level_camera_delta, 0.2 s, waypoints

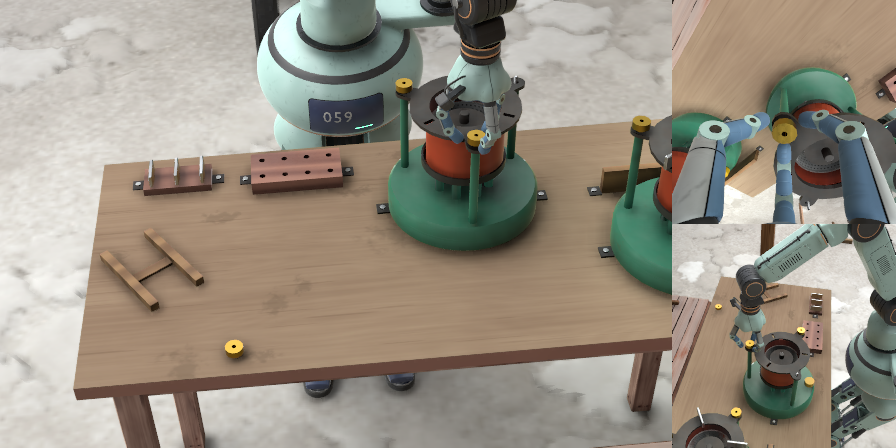R 170 1058 1412, 0 100 0, -34 0 94, 39, tips 0 -27 146, 24 14 147, -24 14 146. Base. Camera 1289, -3 66 75, 100 5 0

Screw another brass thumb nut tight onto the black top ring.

R500500500500500500497t500503500i497498500m501499500
